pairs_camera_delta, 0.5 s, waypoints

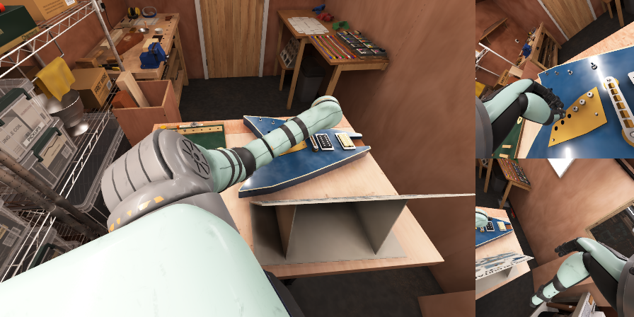R 282 -75 105, 0 66 75, 87 -38 33, 81, tips 13 -10 103, 18 89 104, 3 90 105. L 202 -79 759, 0 65 76, 58 62 -54, 3, tips 13 -32 104, 20 -46 105, 6 -47 106. Base. Head 60 49. Camera 604, 0 -66 -75

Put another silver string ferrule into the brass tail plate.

R: position x=+0 y=+0 z=+0 thumb thumb_x=+0 thumb_y=+0 thumb_z=+0 | L: position x=+0 y=+7 z=+6 rotation rx=-0.1 ry=+0.2 rz=-0.2 grip=-3 thumb thumb_x=+0 thumb_y=-11 thumb_z=-3 index index_x=-1 index_y=+4 index_z=-2 middle middle_x=-1 middle_y=+7 middle_z=-3 | head pan=-0.1 tilt=-0.1
